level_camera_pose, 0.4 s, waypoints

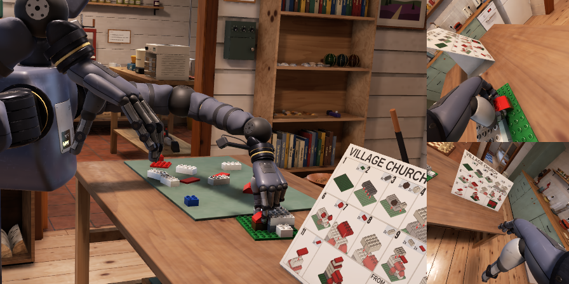R -136 186 851, 0 100 0, 100 0 -2, 96, tips 15 -12 123, 21 106 124, 4 106 125, -13 107 122, -28 104 102. L 144 453 1393, 1 100 0, -26 1 96, 14, tips 15 -26 124, 15 -65 125, 7 -45 63, -10 -42 56, -22 -41 51. Base. Camera 1295, 1 19 98, 100 -5 0
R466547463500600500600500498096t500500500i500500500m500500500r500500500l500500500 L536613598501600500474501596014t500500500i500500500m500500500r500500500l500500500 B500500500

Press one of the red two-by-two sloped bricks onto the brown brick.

L536616598500600500474500596000t505460481i508541478
